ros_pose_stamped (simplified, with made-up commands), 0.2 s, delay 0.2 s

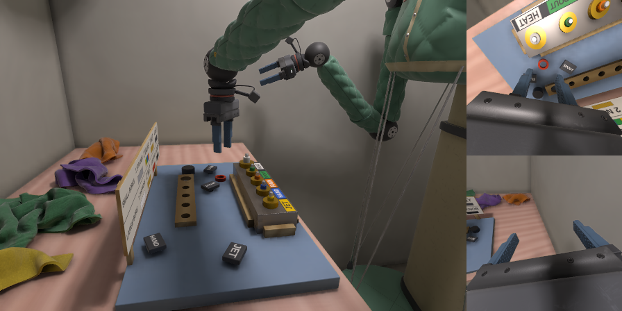R 596 -126 299, 93 -6 -37, 7 -94 34, 110. L 689 260 126, -1 0 -100, 33 94 0, 46. Camera 577 941 322, 11 -94 -31, -99 -12 1
right_pose: {position: {x: 0.5956, y: -0.1261, z: 0.2994}, orientation: {x: 0.819, y: 0.125, z: 0.547, w: 0.122}}
right_gripper: {position: 0.1100}
left_pose: {position: {x: 0.6886, y: 0.2601, z: 0.1258}, orientation: {x: -0.169, y: -0.986, z: 0.001, w: 0.005}}
left_gripper: {position: 0.0459}

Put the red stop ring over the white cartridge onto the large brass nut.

right_pose: {position: {x: 0.5945, y: -0.1262, z: 0.2998}, orientation: {x: 0.818, y: 0.125, z: 0.548, w: 0.122}}
left_pose: {position: {x: 0.6944, y: 0.2559, z: 0.0616}, orientation: {x: -0.167, y: -0.986, z: 0.000, w: 0.001}}
